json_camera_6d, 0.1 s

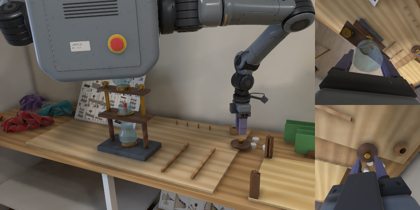R 350 102 1233, 6 94 32, 0 -33 95, 40. L -146 -147 1182, 6 95 32, 100 -6 -1, 78. Base. Camera 611, -7 -94 -33
{"right": {"position": [0.350, 0.102, 1.233], "rotation": [-0.998, 0.060, 0.019, -0.001, -0.325, 0.946], "gripper": 0.040}, "left": {"position": [-0.146, -0.147, 1.182], "rotation": [-0.008, -0.316, 0.949, 0.998, -0.058, -0.011], "gripper": 0.078}, "base": [0.000, 0.000, 0.000]}

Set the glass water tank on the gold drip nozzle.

{"right": {"position": [0.350, 0.102, 1.233], "rotation": [-0.998, 0.060, 0.019, -0.001, -0.325, 0.946], "gripper": 0.040}, "left": {"position": [-0.146, -0.147, 1.182], "rotation": [-0.008, -0.314, 0.949, 0.998, -0.057, -0.011], "gripper": 0.093}, "base": [0.000, 0.000, 0.000]}
